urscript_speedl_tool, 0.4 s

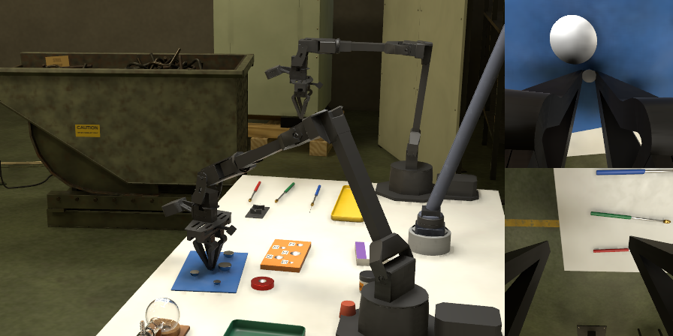R 148 448 2317, -2 100 2, -15 1 -99, 66. L -96 658 1625, -2 100 0, -41 -1 -91, 11. Camera 678, 0 26 97, 100 0 0

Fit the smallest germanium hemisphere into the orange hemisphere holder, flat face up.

speedl(in_tool([0.000, 0.000, 0.000, 0.00, 0.00, 0.00]), a=5) # right
rq_move(0) # right
speedl(in_tool([0.006, 0.001, -0.005, -0.01, 0.02, 0.00]), a=5) # left
rq_move(214) # left
